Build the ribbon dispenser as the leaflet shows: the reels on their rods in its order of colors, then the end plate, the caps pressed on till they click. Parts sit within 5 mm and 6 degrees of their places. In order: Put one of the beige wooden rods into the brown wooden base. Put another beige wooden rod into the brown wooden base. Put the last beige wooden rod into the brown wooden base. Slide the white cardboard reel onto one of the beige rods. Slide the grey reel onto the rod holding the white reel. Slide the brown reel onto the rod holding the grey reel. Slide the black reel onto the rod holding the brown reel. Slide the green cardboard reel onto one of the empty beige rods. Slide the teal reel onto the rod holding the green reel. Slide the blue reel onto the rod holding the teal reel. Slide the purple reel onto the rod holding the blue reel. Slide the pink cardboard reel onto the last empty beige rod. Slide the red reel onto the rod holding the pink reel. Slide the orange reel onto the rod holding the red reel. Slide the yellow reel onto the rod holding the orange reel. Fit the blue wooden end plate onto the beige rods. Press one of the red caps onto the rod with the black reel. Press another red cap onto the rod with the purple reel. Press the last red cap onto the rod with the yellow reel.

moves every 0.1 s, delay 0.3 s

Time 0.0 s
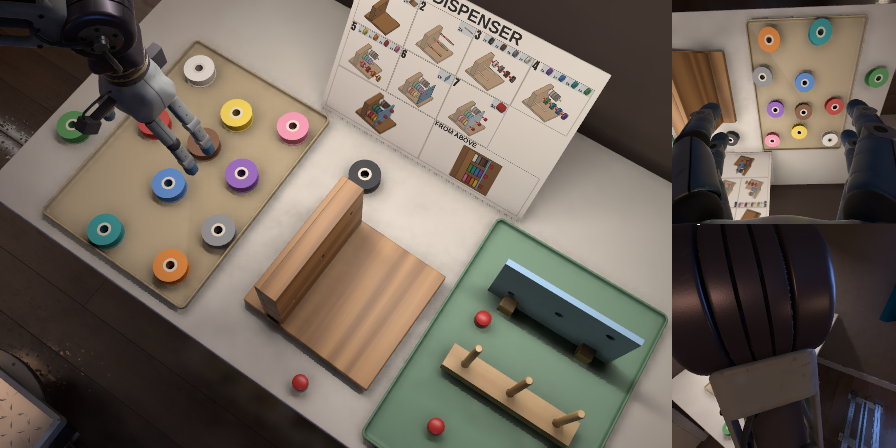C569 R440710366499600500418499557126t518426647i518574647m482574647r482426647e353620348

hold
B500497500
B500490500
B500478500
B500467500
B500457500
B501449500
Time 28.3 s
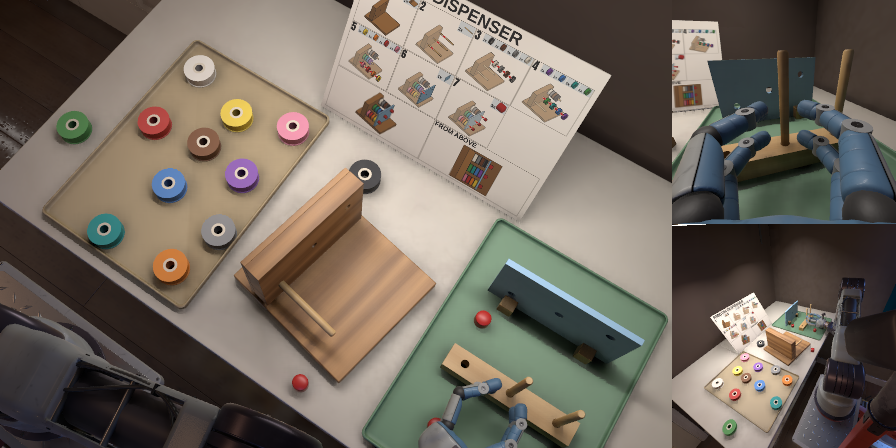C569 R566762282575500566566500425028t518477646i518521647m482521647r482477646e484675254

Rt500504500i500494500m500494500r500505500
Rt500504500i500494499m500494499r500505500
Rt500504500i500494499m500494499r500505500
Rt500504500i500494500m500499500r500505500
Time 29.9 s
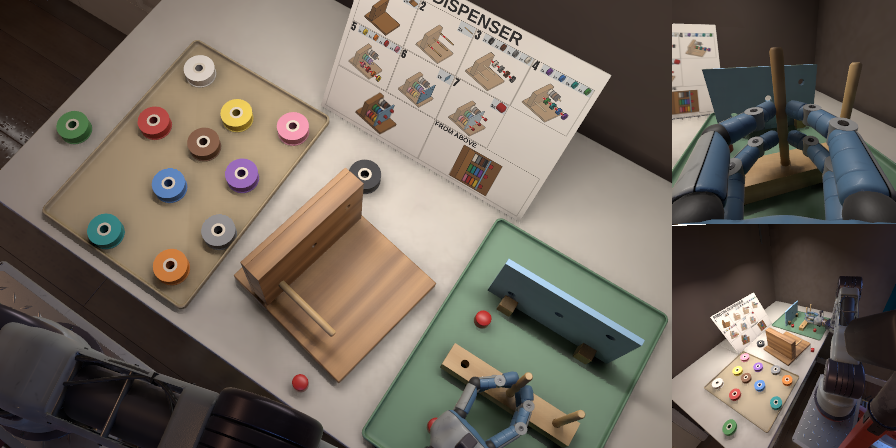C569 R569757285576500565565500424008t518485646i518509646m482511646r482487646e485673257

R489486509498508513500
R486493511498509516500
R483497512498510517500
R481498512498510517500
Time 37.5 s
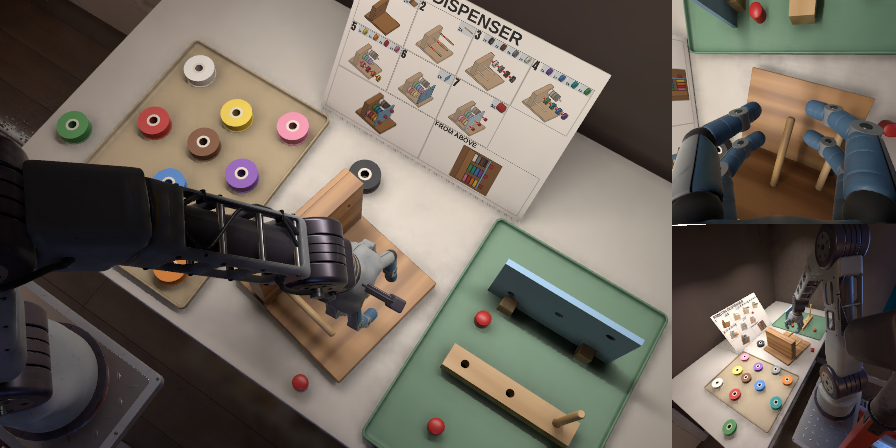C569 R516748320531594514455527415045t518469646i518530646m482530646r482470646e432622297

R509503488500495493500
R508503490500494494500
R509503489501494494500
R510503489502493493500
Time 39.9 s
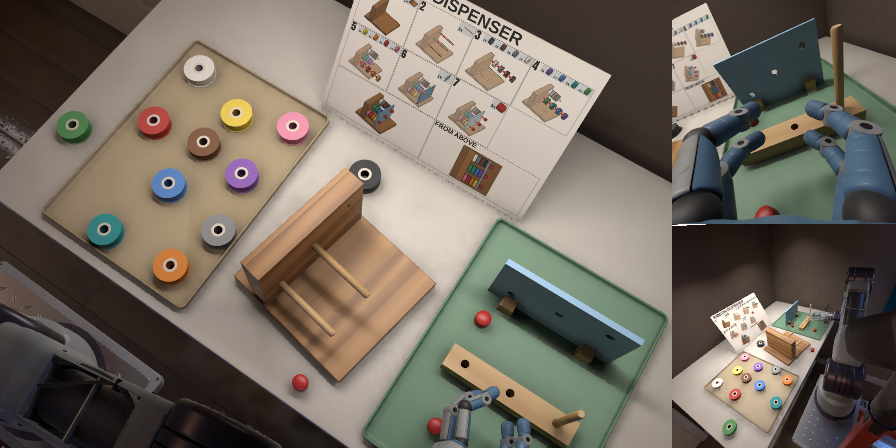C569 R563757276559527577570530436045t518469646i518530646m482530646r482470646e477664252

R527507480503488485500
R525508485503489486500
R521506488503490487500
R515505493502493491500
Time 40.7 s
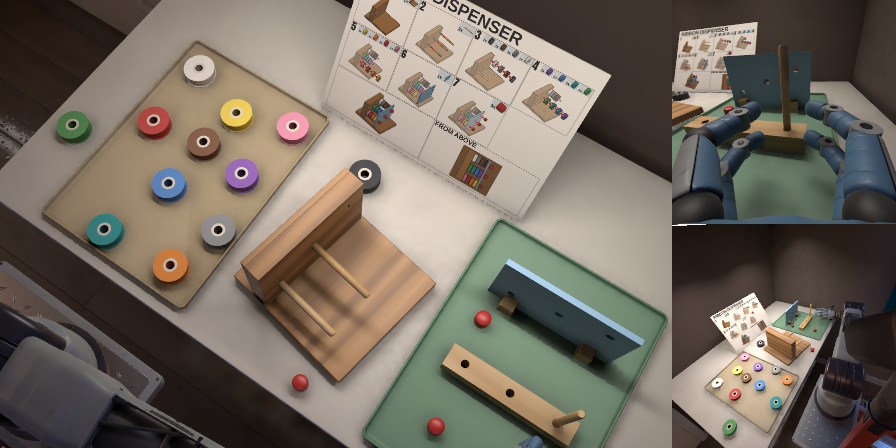C569 R582762263534501594594501466045t518469646i518530646m482530646r482470646e490714241

hold
R501499504t500501500i500499500m500498500r500501500
R502498508499500499500t500504500i500495500m500495500r500505500
R504497515
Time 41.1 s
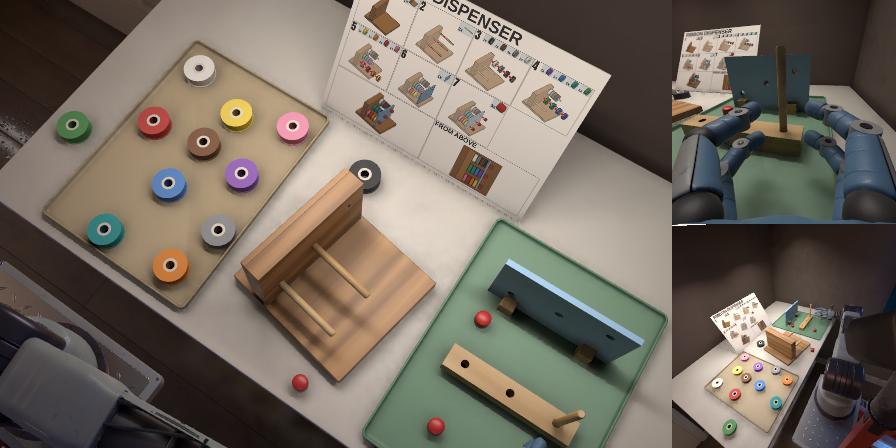C569 R583762263533499594594500467045t518469646i518530646m482530646r482470646e490715241

R506497519t500504500i500495500m500495500r500505500
R506499520t500504500i500495500m500495500r500504500
R506499517t500504500i500495500m500495500r500504500
R504500512t500504500i500495500m500495500r500504500
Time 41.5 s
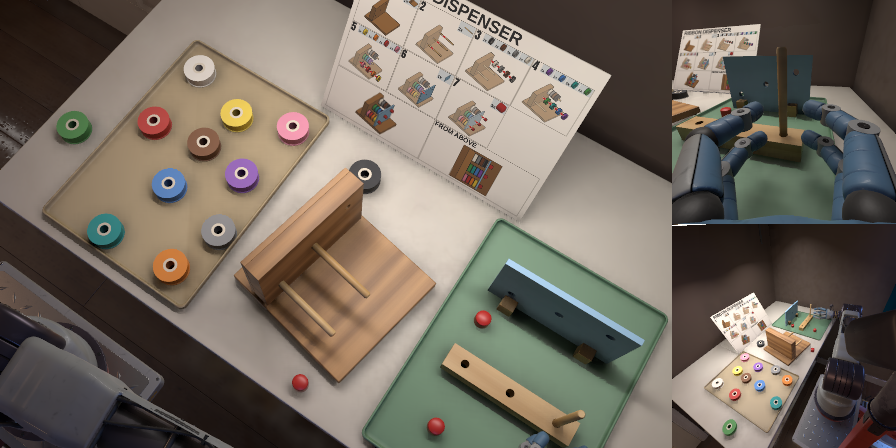C569 R583761266533500594594499467038t518473646i518527646m482526646r482473646e491713242

R503500507t500504500i500495500m500495500r500504500
R501500503t500504500i500495500m500495500r500504500
Rt500504500i500495500m500495500r500504500
Rt500504500i500495500m500495500r500504500
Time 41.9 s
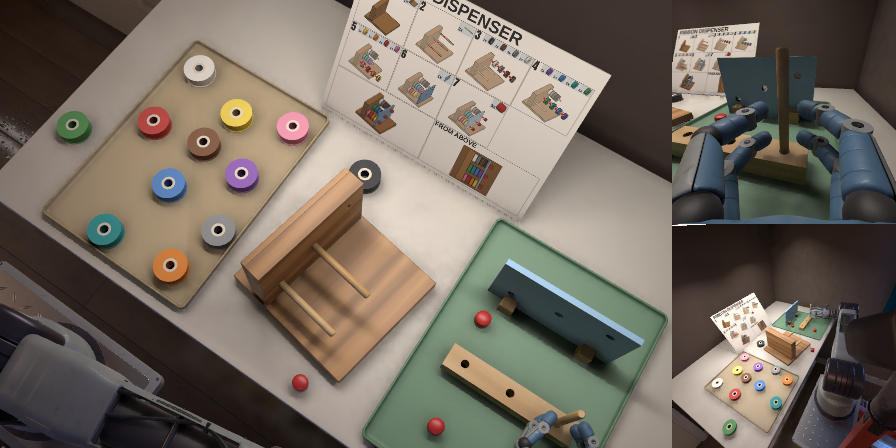C569 R586761273533500594594499467028t518477646i518521646m482521646r482478646e492711246

Rt500504500i500495500m500495500r500504500
Rt500504500i500495500m500495500r500504500
Rt500504500i500495500m500495500r500504500
Rt500504500i500495500m500495500r500504500
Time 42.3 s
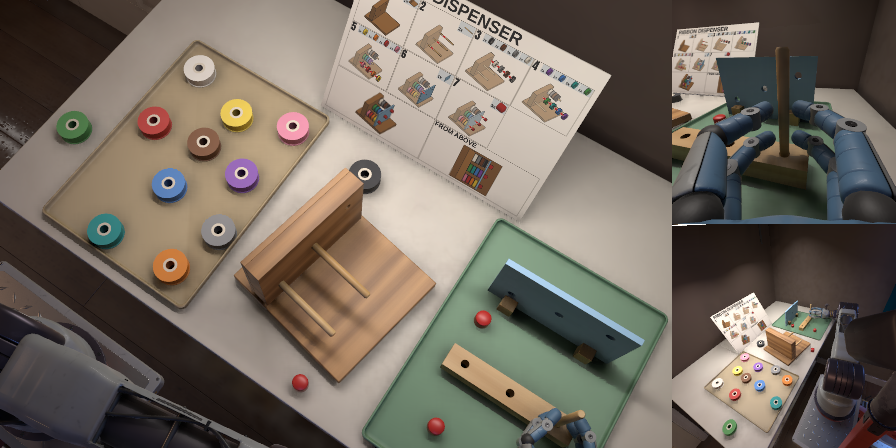C569 R586761274533500594594499467017t518482646i518515646m482515647r482483646e492711247

Rt500501500i500498499m500498499r500501499
Rt500503499i500494497m500493497r500506498
Rt500505498i500491496m500491496r500508497
R500499500i500492497r500508497
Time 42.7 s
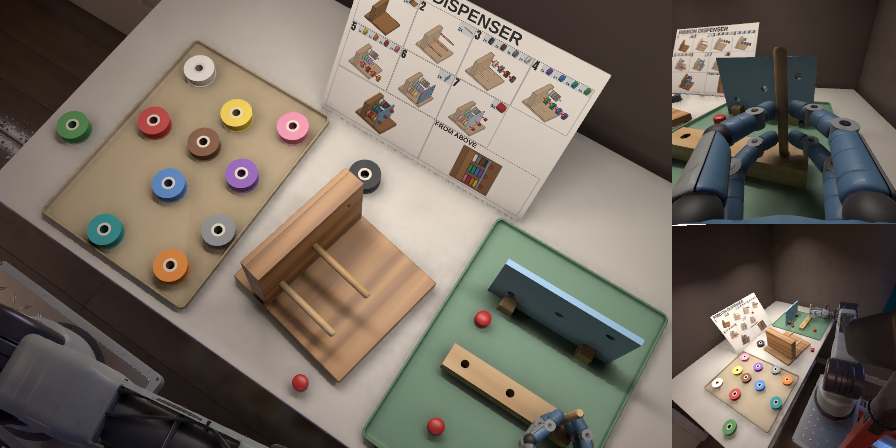C569 R586761274533500594594499467009t518486647i518511647m482511647r482486647e492711247

R500496500i500493497
R500491500t500505498
R500483500
R500476501500500501500
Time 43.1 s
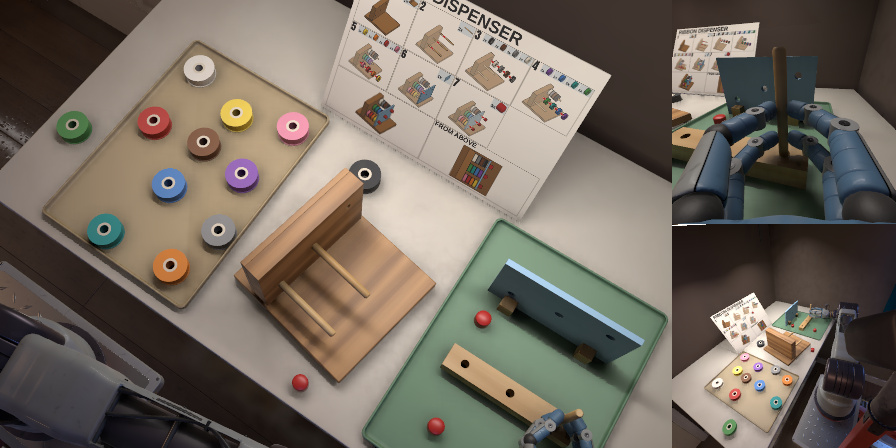C569 R586761274533500594594499467008t518486647i518510646m482510647r482487646e492711247

R498473503499502503500
R496475506499504505500
R491481510498508508500
R487489514497510512500
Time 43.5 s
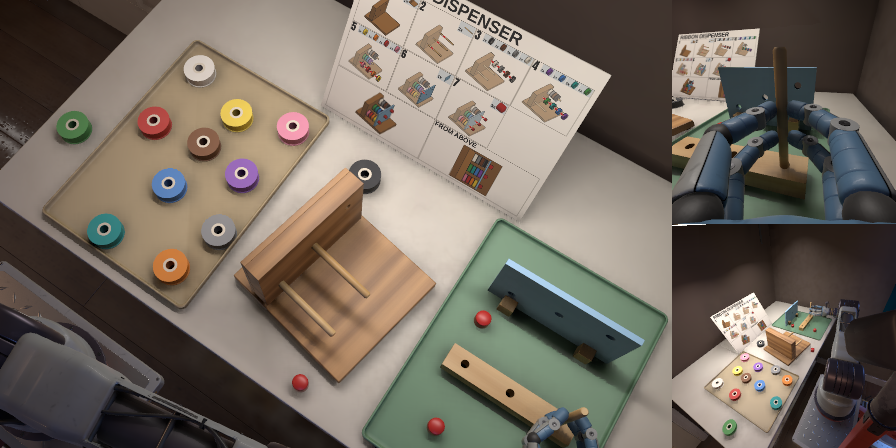C569 R586755274533500594594500467008t518486646i518510646m482510647r482487646e492706247

R482492517497511514500
R481497518497512515500
R480498518496513515500
R481499519496513515500
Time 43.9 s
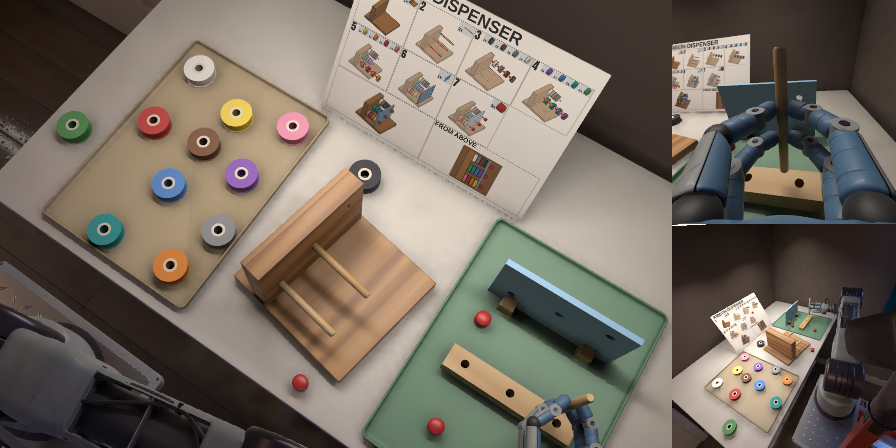C569 R583747278542506590590509457008t518486646i518510646m482510647r482487646e488686250

R481498519496512515500
R482499519496512515500
R482499519496512515500
R481499519496513515500
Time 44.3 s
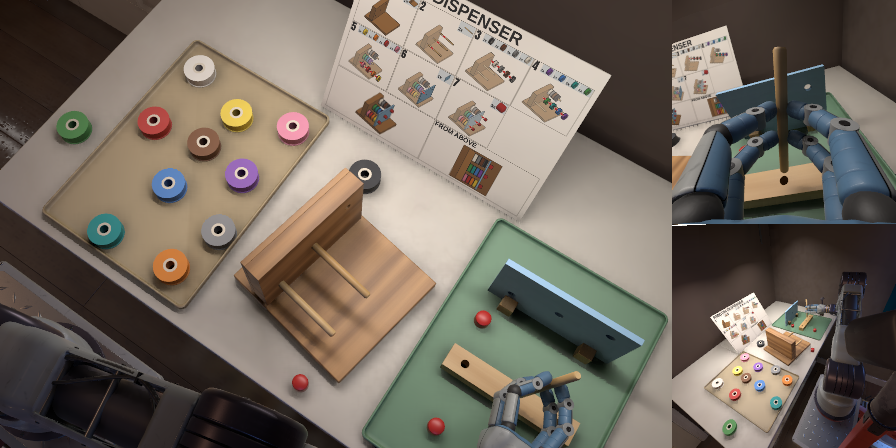C569 R574746286557522579575526439008t518487646i518510646m482510647r482487646e478661259

R481499519497513515500
R481499519497513515500
R482500519496512515500
R482499519496512515500
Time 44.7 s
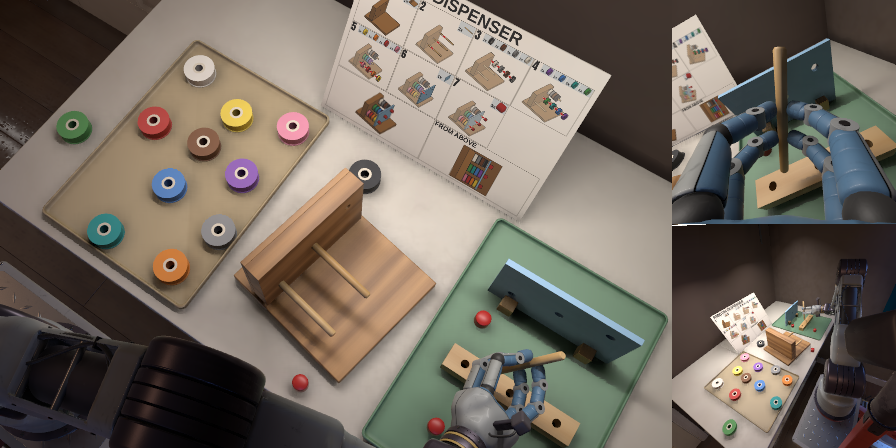C569 R568746293563537569559536427008t518487646i518510646m482510647r482487646e472651267

R483499519496513515500
R482499519496513515500
R482500520496513515500
R482500520497512515500
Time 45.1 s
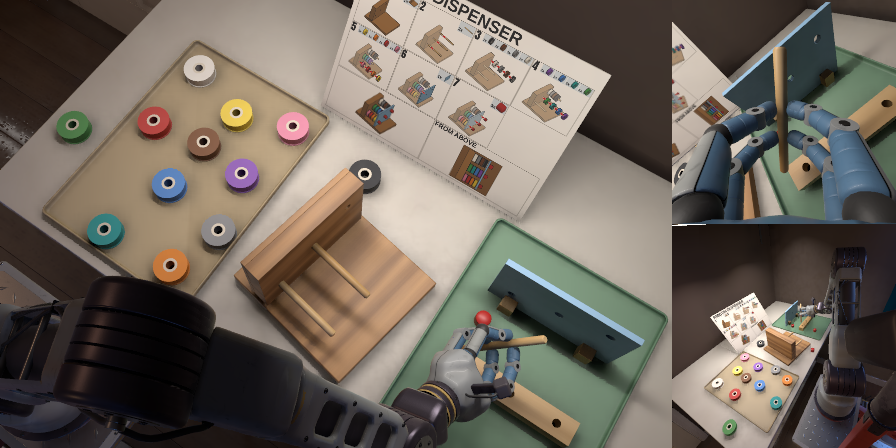C569 R560747300564553555536543417008t518487646i518510646m482510647r482487646e463640276

R483500519497512514500
R485500517497512514500
R487499516497511512500
R489498514497509510500
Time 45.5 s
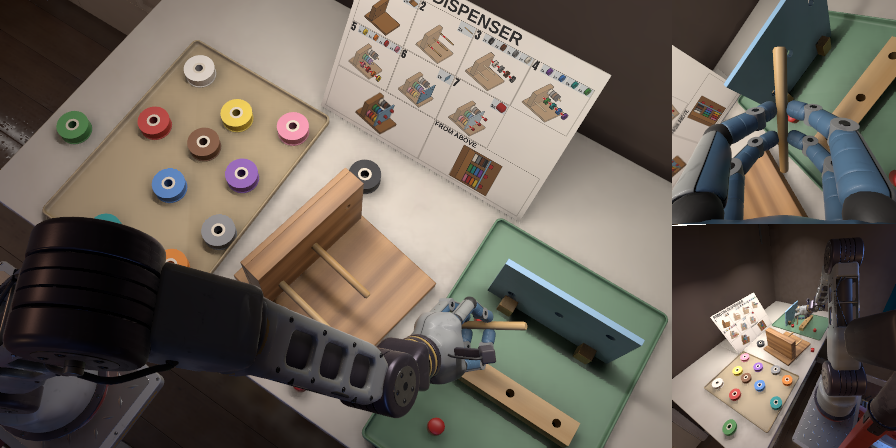C569 R553747308560569541511543411008t518487646i518510646m482510647r482487646e454633286

R490499512498508509500
R492500511499508508500
R492500512499507508500
R491500513499507508500
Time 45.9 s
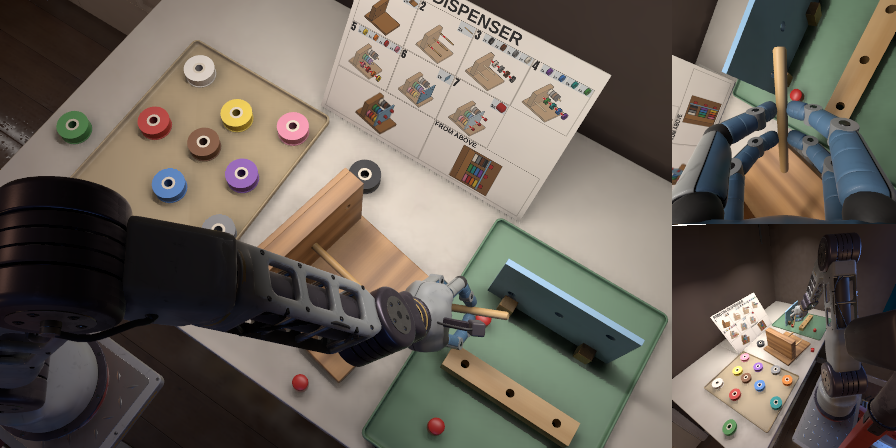C569 R546748315551581528488539409008t518487646i518510646m482510647r482487646e448629293

R490500513499508509500
R489501514499509510500
R488501515498510512500
R486501517497511513500
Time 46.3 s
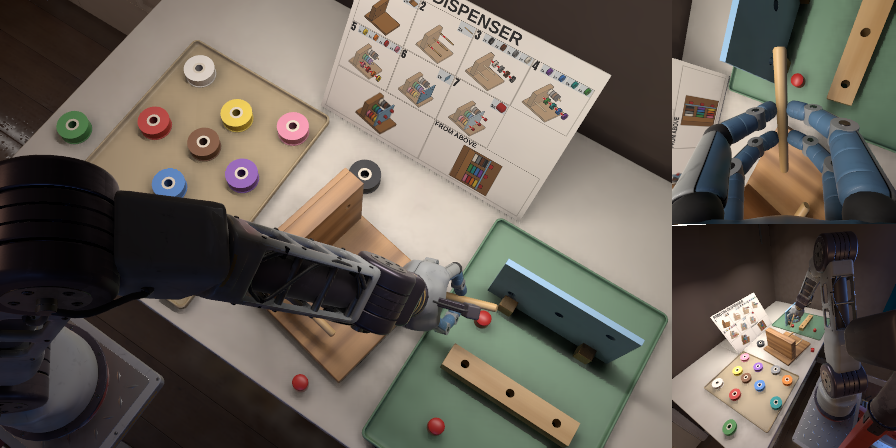C569 R543748318545587522476536410008t518487646i518510646m482510647r482487646e447629296

R485501517496512514500
R485501517496513514500
R484501517496514515500
R484501518497513515500
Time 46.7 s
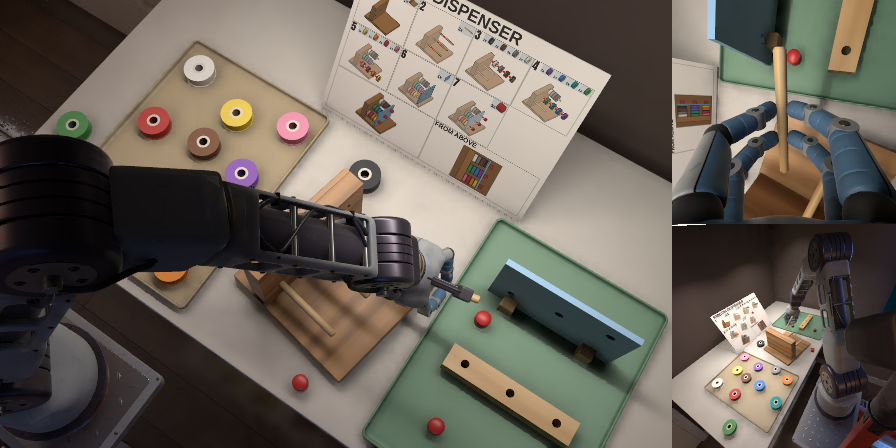C569 R537748324533594514458527413008t518487646i518510646m482510647r482487646e447629301

R485501517497512514500
R487501515497511512500
R490500511498508509500
R494501507499505506500
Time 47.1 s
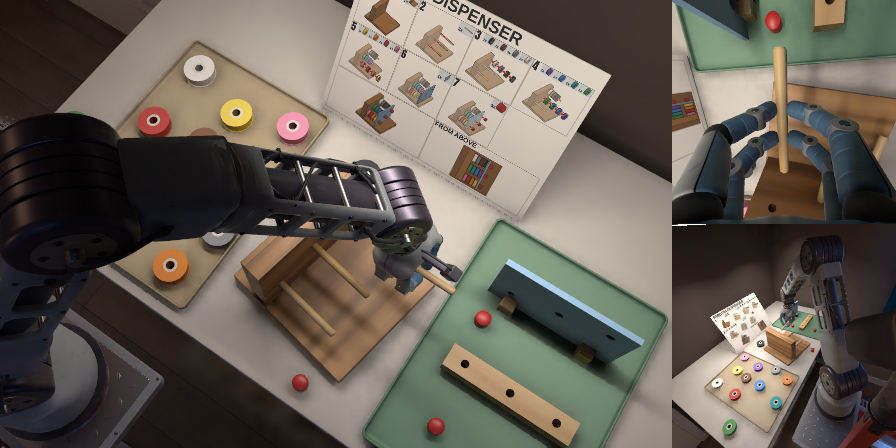C569 R530749331514599504439512422008t518487646i518510646m482510647r482487646e449631306

R497501504
hold
hold
hold
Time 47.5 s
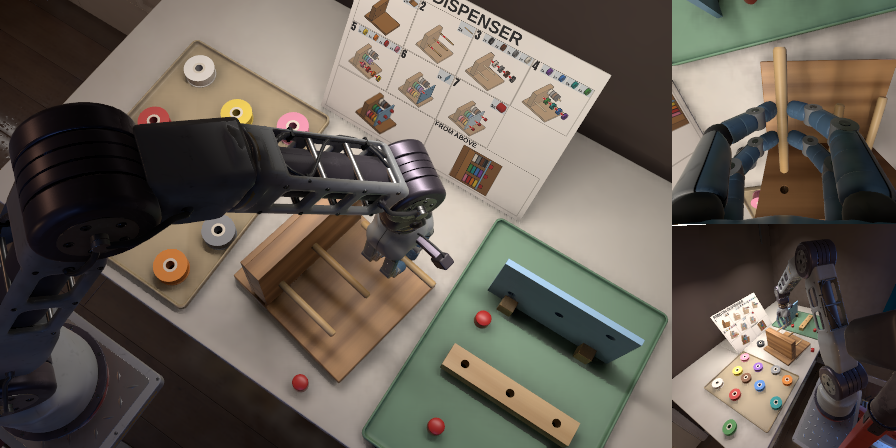C569 R525749335501600499429501430008t518487646i518510646m482510647r482487646e452633310

Ri500494498
hold
R499499501
R497499503
R494499506501500501500
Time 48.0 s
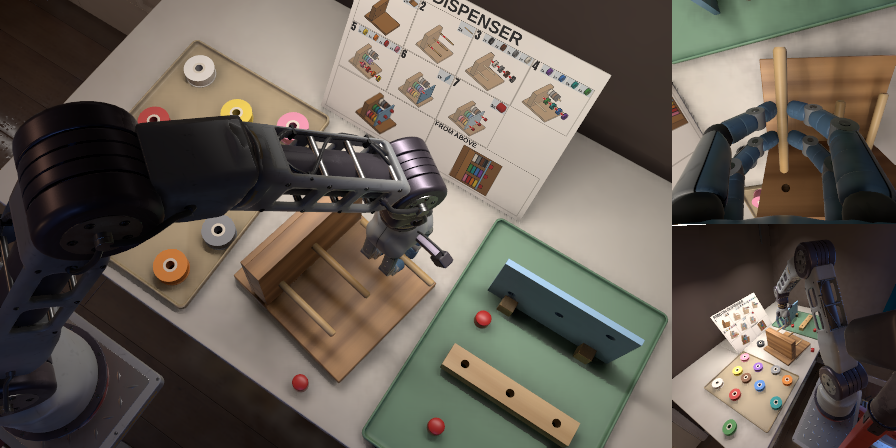C569 R525749336501600499429500430008t518487646i518510646m482510647r482487646e452633310

R491499508
R490499509501499501500
R490499509
R492500509
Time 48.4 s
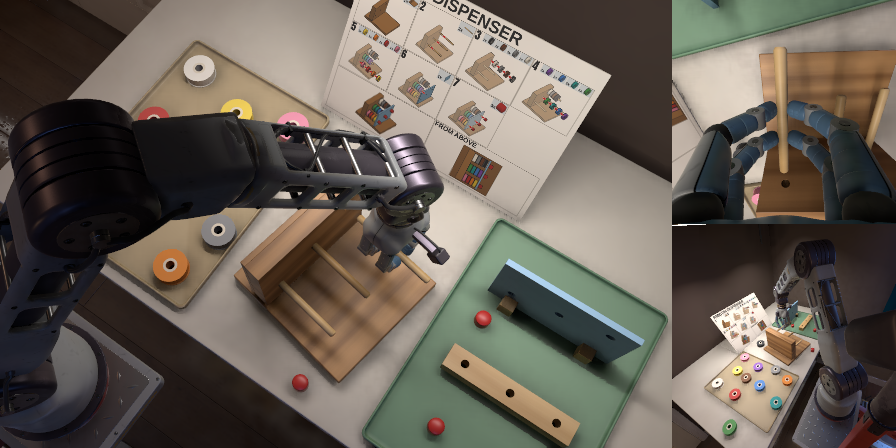C569 R523749338500600500429500430008t518487646i518511646m482510647r482487646e451633310

R492500508
R492500508
R491499509
R490500510
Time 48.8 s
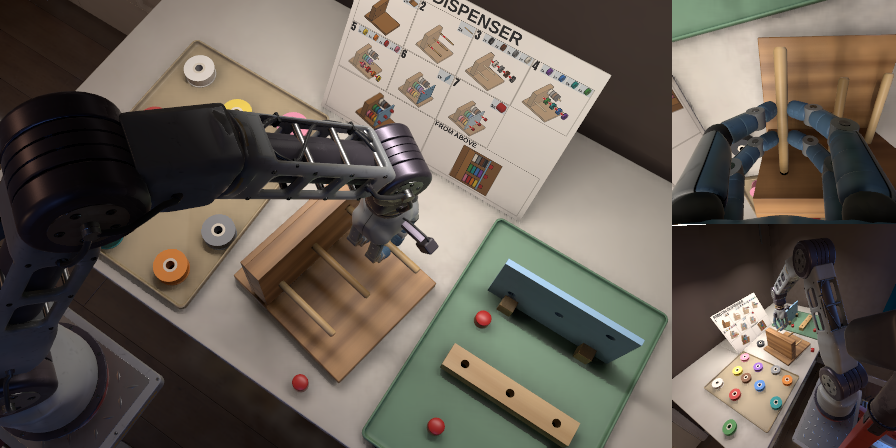C569 R520748341499600501429500429008t518487646i518511646m482510647r482487646e449632311

R491500509
R493500507t500506498m500493497
R496500505
hold
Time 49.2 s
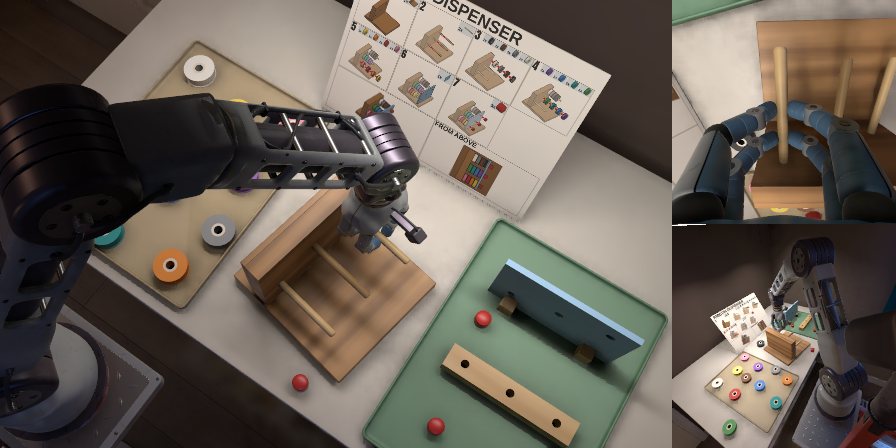C569 R515748345499600501429500429008t518487646i518511646m482510647r482487646e446631313

hold
R499500501t500504498i500495498m500494497r500505498
Rt500501499i500498499m500498499r500502499
Rt500499500i500501500m500501500r500499500
hold
Rt500499500i500501500m500501500r500499500
Rt500499500i500501500m500501500r500499500
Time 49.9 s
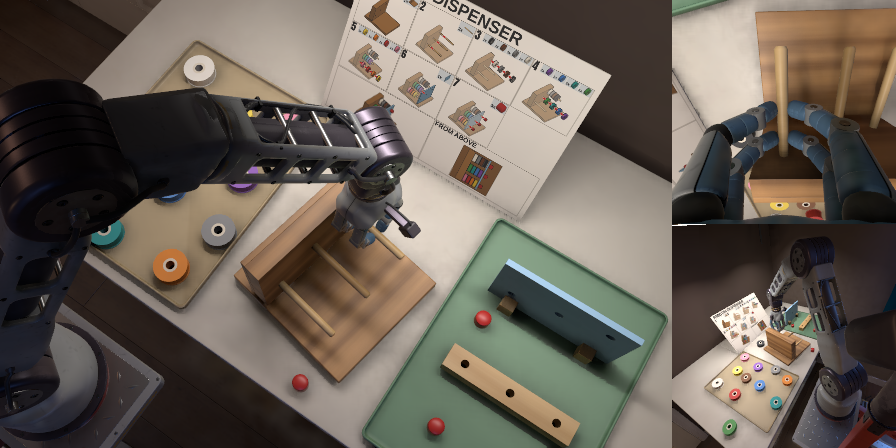C569 R514748347499600501429500429008t518487646i518511647m482511646r482487646e446631314

Rt500497500i500503500m500503500r500497500
R500499500t500494500i500508500m500508500r500493500
R500496500t500490500i500511500m500511500r500490500
R501490500t500489500i500513500m500513500r500488500
R501480500t500488500i500512500m500513500r500488500
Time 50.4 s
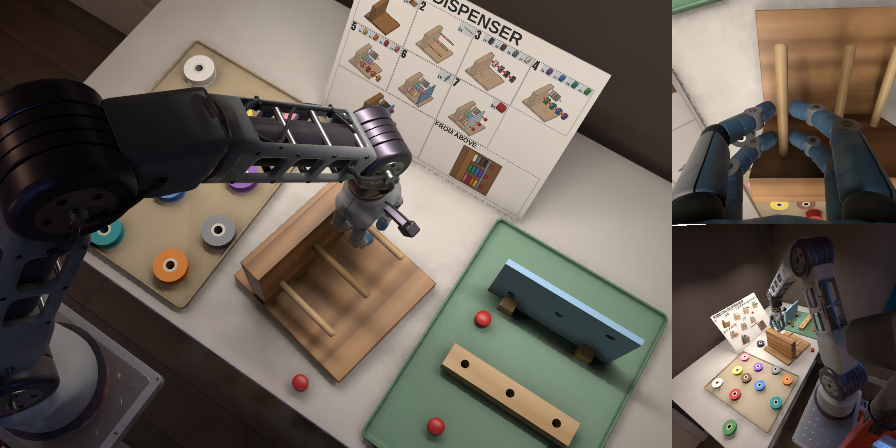C569 R514748347499600501429500429014t518484646i518514647m482514647r482484646e446631314

R499470501t500489500i500512500m500512500r500488500
R491466506t500489500i500512500m500512500r500488500
R482468512t500490500i500511500m500511500r500489500
R474475518t500494500r500494500
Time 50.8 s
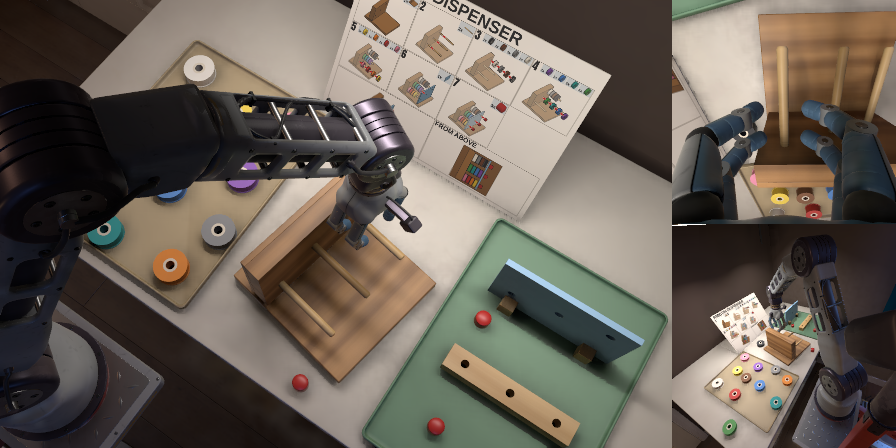C569 R514743347500600501429500429042t518470646i518528647m482528647r482470646e444630313

R470483521
R474490518
R483494512
R492497505
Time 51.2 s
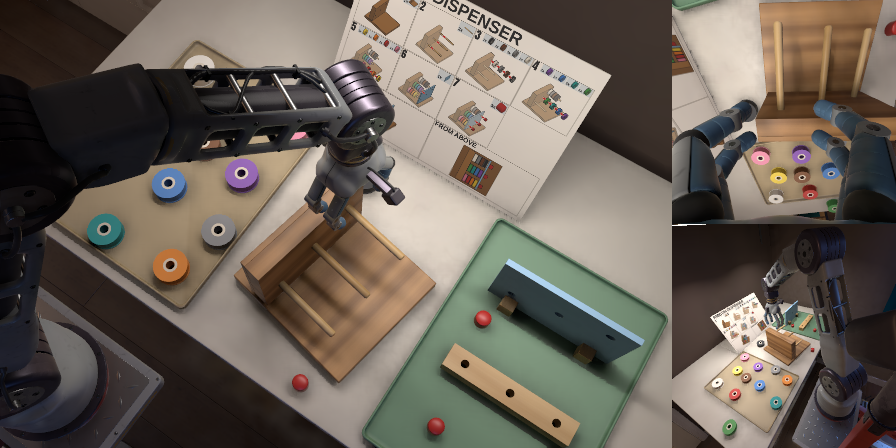C569 R506731352500600501429500429065t518459646i518540647m482540647r482459646e435625311

R497499502
hold
hold
hold
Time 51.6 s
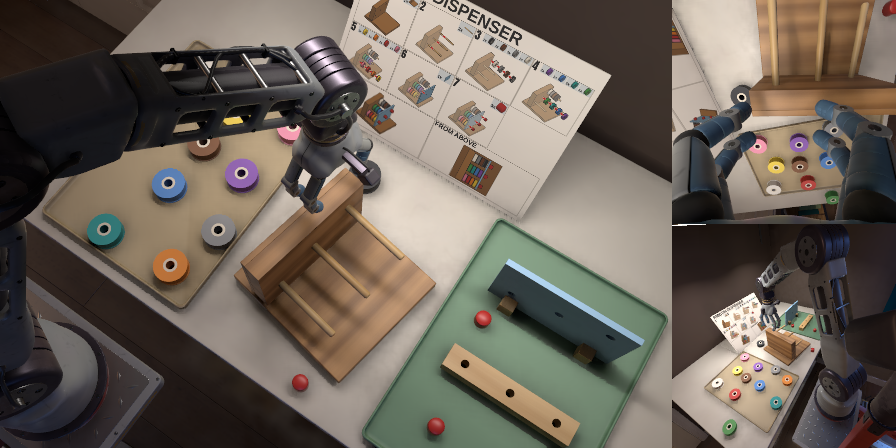C569 R500728356500600500429500429065t518459646i518541647m482541647r482459646e430623311

hold
hold
hold
R501501500
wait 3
B500497500
B500488500
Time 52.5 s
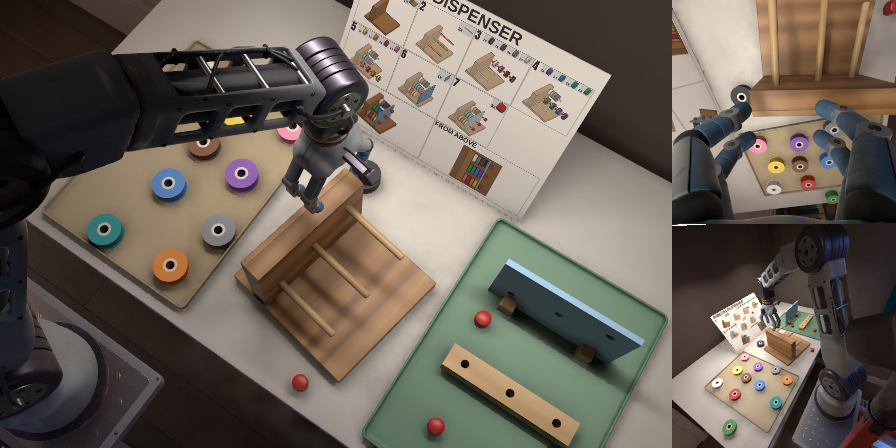C569 R500729357499600501429500429065t518459646i518541647m482541647r482459646e430623311

R500500499 B501473499
B501458499
B500447499
B500440499
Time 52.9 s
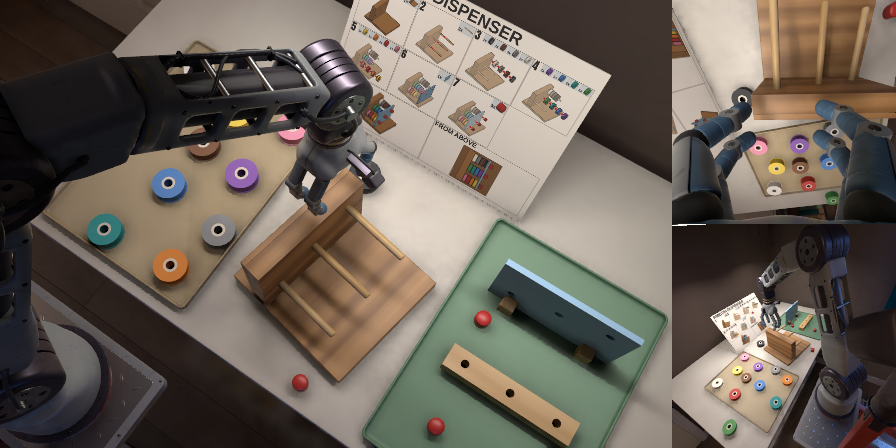C569 R504728354500600501429500429065t518459646i518541647m482541647r482459646e434623309

B500437499
B500437499
B501442499
B501450499
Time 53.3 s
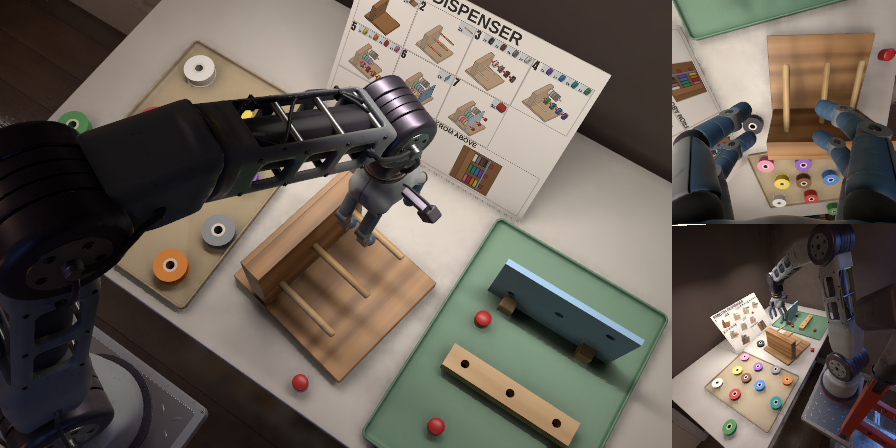C569 R521729342499600501429500430065t518459646i518541647m482541647r482459646e448623299

B500461499
B500475500
B500489500
hold
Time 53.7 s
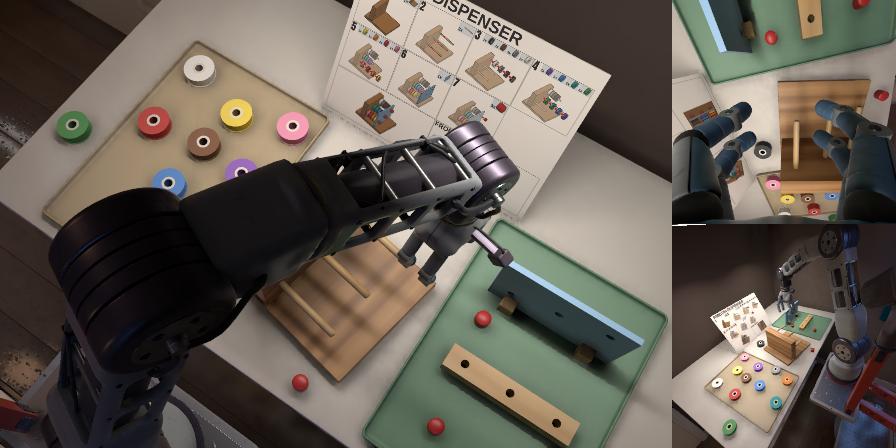C569 R541729329499600501429500430065t518459646i518541647m482541647r482459646e469623285

hold
hold
hold
hold
